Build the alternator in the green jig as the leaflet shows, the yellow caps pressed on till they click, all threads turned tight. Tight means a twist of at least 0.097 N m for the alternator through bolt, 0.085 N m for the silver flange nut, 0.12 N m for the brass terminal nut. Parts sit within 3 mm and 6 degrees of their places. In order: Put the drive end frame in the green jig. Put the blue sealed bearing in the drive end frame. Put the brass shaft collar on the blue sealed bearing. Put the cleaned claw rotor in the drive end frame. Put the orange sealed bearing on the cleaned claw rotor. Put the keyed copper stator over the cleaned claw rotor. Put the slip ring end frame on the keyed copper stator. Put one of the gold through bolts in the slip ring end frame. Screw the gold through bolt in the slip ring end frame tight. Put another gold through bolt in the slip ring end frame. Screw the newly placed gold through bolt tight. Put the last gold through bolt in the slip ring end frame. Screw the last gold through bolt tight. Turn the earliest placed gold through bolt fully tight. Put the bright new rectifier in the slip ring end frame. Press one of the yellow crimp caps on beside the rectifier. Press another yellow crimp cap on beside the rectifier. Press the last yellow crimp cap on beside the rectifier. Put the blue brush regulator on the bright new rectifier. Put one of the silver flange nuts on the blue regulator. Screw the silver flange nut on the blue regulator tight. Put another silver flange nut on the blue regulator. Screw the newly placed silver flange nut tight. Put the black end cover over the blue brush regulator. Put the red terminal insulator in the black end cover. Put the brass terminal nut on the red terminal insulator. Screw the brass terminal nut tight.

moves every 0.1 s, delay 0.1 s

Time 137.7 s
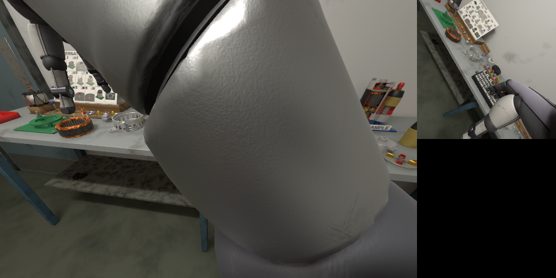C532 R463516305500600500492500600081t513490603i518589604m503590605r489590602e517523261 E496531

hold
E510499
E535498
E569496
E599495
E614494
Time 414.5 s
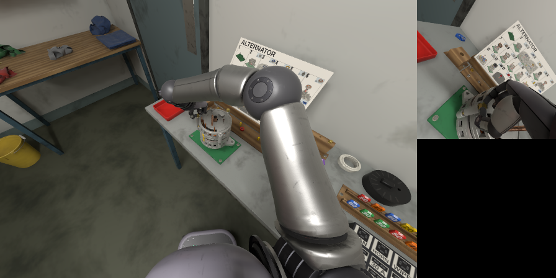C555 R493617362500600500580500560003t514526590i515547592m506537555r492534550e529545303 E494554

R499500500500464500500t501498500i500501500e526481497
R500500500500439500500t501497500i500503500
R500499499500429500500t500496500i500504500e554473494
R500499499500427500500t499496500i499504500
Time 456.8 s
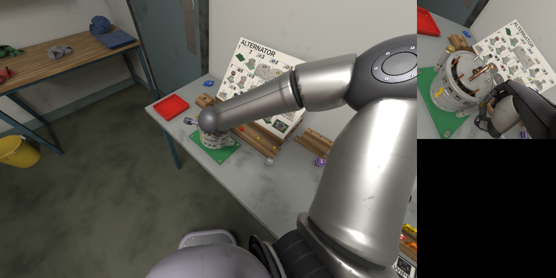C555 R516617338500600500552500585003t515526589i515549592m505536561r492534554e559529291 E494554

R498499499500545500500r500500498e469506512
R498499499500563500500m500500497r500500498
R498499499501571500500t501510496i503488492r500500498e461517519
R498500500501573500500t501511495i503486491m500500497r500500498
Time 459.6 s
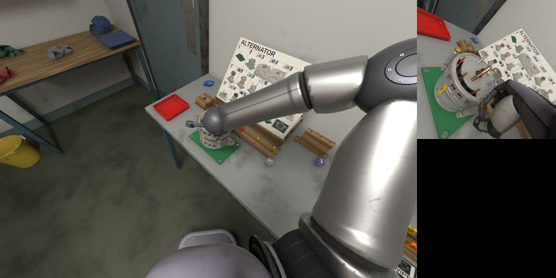C555 R516617338500600500540500592005t515524590i515548592m505536562r492534555e562529290 E494554

Rt501512495i502489493r500500497
R499499499500510500500t502512494i503487492m500500497
R499499499500528500500t501513494m500500497r500500498
R499499499500546500500r500500498e467504513
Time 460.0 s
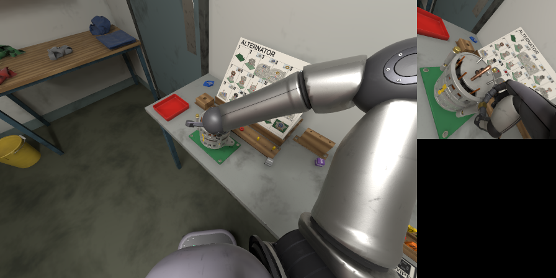C555 R516617338500600500544500590003t515526590i516547592m505536559r492534552e562529290 E494554

R499500499500556500500t501513494m500500497r500500498
R499500499500560500500
R499500499500561500500m500500497r500500498e467515516
R498500499500561500500
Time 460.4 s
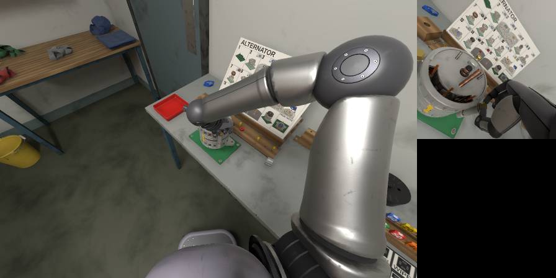C555 R516617338500600500587500549003t514526590i515547592m505536556r492534550e551530295 E494554

R498500500500561500500e478521516
R498500500500539500500t501507497i501493496
R499500501500499500500t501500500i500499500m500500501r500500501
R499500501500461500500t500498500i500501500e514488491
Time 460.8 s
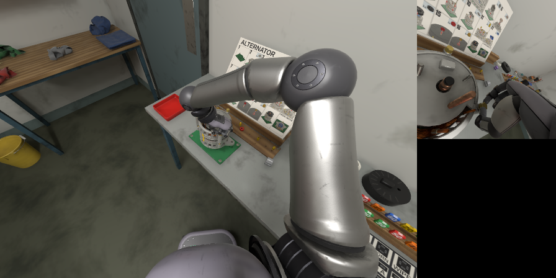C555 R516617338500600500600500493003t514526590i515548592m505536554r492534549e543536299 E494554

R500499501500438500500t500496500i500503500
R500499500500429500500t500495500i500504499e535482483
R500499499500427500500
R499499498500439500500t501505500i501494499m500500508r500500506e540491484
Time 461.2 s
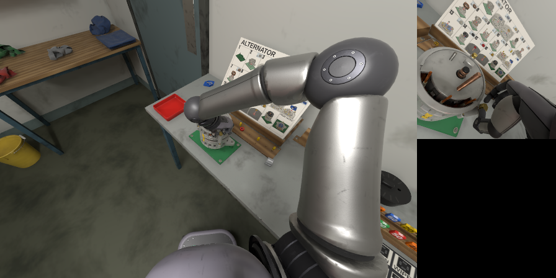C555 R517617338500600500584500554009t514522590i515551592m505536555r492534550e549531295 E494554

R499499498500461500500t501505500i500495500
Ri500495500
Rt500499500i500499500
Rt500503498i501495497m500501499r500500499
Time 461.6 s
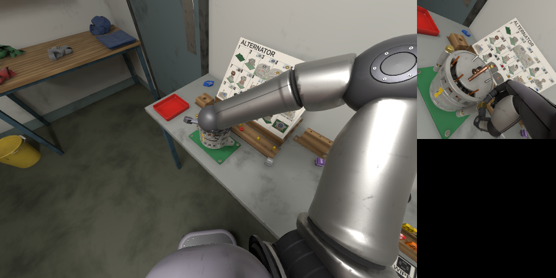C555 R516617338500600499553501585004t515525591i515548592m505536562r492534556e559529291 E494554

Rt501509496i502490494m500500497r500500497
Rt501512494i503488492
Rt501511495m500500497
R499499499501512500500t501512495i503486492m500500497r500500498
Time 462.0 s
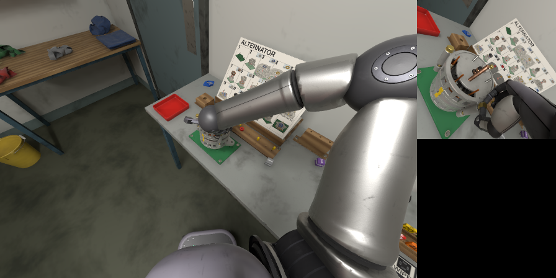C555 R516617338500600499553501585003t515526590i515548592m506536560r492534553e559529291 E494554

R499499499501534500500r500500498e476504510
R499499499500555500500m500500497r500500498
R498500499500567499500t501513494r500500498e460515519
R498500499500571500500
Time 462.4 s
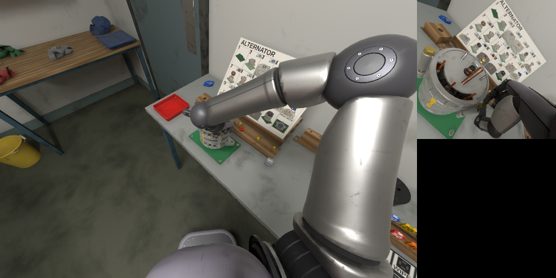C555 R517617338500600500580500560003t514526591i515547593m506537556r492534551e554530294 E494554

R498500499500573500500i503487491m500500498r500500498e470523518
R498500500500549500500t501507497i502493496m500500499r500500499
R498500501500506500500t501500500i500499500m500500501r500500501
R499500501500464500500t500498500i499501500e512489492
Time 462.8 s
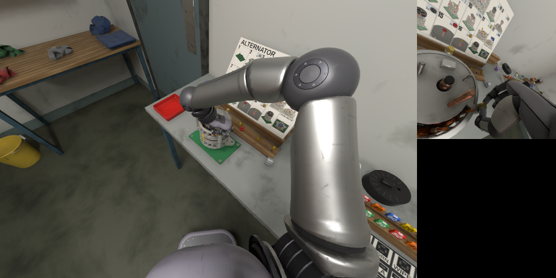C555 R516617338500600500600500495003t513526590i516547593m506537555r492534549e544535299 E494554

R500500501500439500500t500496500i499503500m500500501
R500500500500429500500t500495500i499504499e535483484
R500499499500427500500t500495500i499507499m500500502r500500501
R499499498500439500500t501505500i501494499m500500506r500500505
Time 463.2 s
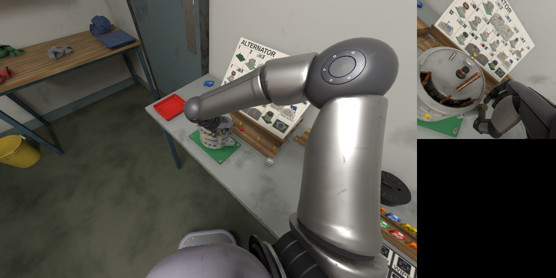C555 R517617338500600500584500554009t514522591i515551592m506537556r492534551e549531295 E494554

R498499498500461500500t501505500i501494500e527496489
Ri501494500
Rt500503500i500499499
Rt500502498i501494496
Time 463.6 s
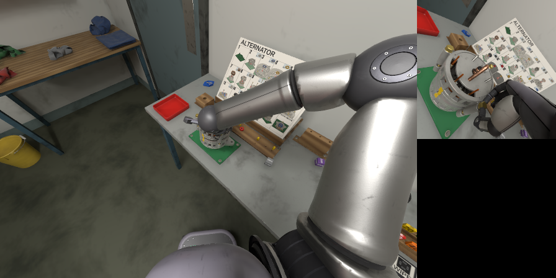C555 R516617338500600500553500585005t514525591i515548593m506536562r492534555e559529291 E494554

R499499499t501507496i502490493m500500498r500500497
Rt502511494i503486491m500500497
hold
R499499499500512499500t501512495i503486492m500500497r500500498
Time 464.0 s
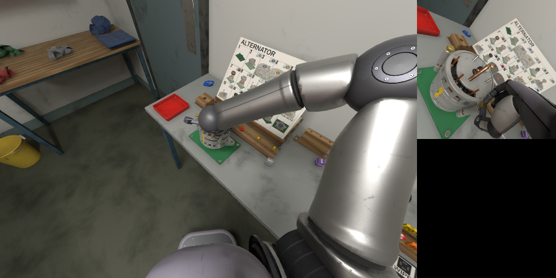C555 R516617338500600500553500585003t515526590i515547592m506537560r492534553e559529291 E494554

R499499499500534500500m500500497r500500498
R499499499500555500500i503486491r500500498e464508515
R498499499500567500500t501512494m500500497r500500498
R498500499500571500500e465520520
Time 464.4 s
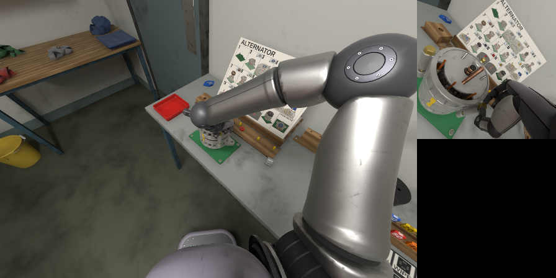C555 R517617338500600500580500560003t514526591i515547593m506537557r492534551e554529293 E494554

R498500499500573499500m500500498r500500498
R498500500500549499500t501506497i502492496r500500499
R498500501500506499500t501500500i500499500m500500501r500500501e497503502
R499499501500464500500t500498500i499501500
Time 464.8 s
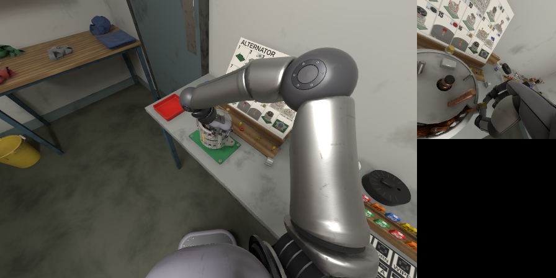C555 R516617338500600499600500495003t514526590i516547593m506537554r492534549e543535299 E494554

R500499501500439501500t500496500i499503499e527483486
R500499500500429500500t500495500i499504499m500500501
R500499499500427500500t500495500i499508499m500500502r500500501e544486482
R499499498500439500500t501500500i500494499m499500507r500500505
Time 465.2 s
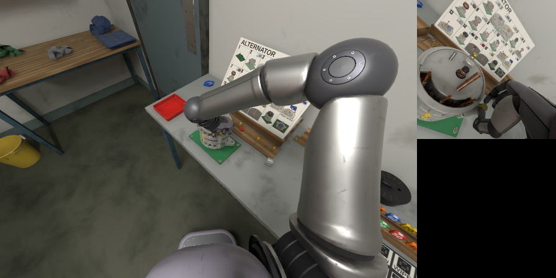C555 R517617338500600500584500554009t514522590i515551592m506537556r492534550e549531295 E494554

R499499498500461500500t500501500i501494500
Rt500501500i501494500
Rt500501500i500499499
Rt500505498i501495496m500500499r500500499
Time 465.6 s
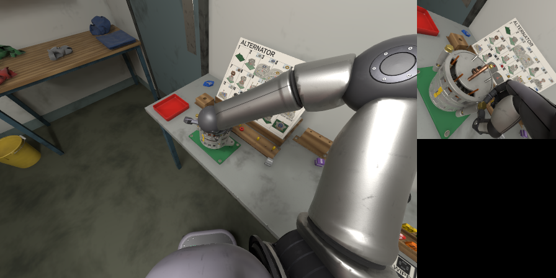C555 R516617338500600500553500585008t514521590i515548593m505536562r492534555e559529291 E494554

Rt501510496i502490494m500500497r500500497
Rt501513495i502488492
Rt501510496i502488493m500500497
R498499499500512500500t501511495i502487492m500500497r500500498
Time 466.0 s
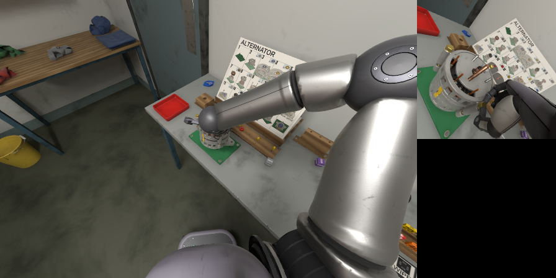C555 R516617338500600500553500585003t515526589i517547592m505536560r492534553e559529291 E494554

R498500499500534500500r500500498
R499500499500555500500t501511495i502486492m501500497r500500498e464509515
R499500499500567500500r500500498
R498500499500571500500e465520519
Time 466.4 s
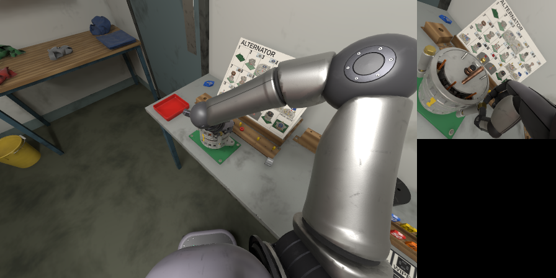C555 R517617338500600500580500560003t515526590i515547592m505537556r492534550e554529294 E494554

R498501500500573500500i503486491m500500498r500500498
R498501500500549499500t501506497i502493496m500500499r500500499
R499501501500506499500t501500500i500499500m500500501r500500501e497504503
R499501501500464500500t501498500i500501500
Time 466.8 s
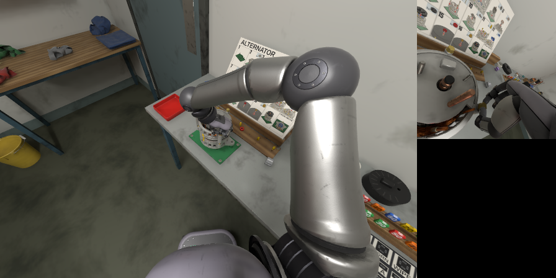C555 R516617338500600500600500495003t514526590i516547593m506537555r492534549e543535299 E494554

R500500501500439500500t501496500i499503499m500500501e527483486
R500499500500430500500t500495500i499504499
R500499499500427500500t500496500i499508499m500500502r500500501e543486482
R499499498500439500500i499506500m500500504r500500503
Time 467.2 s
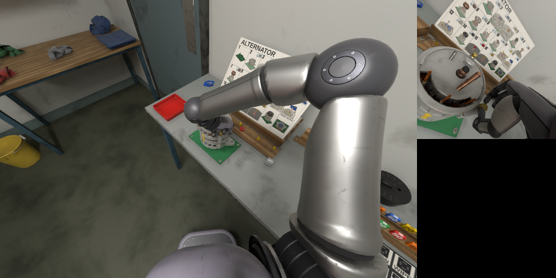C555 R517617338500600500584500554009t514522590i515551592m506536556r492534550e549531295 E494554

R499499498500461500500t500501500i500503500m499500505r500500504
R498499499500482500500t500504500r500500504
Rm500500503
hold
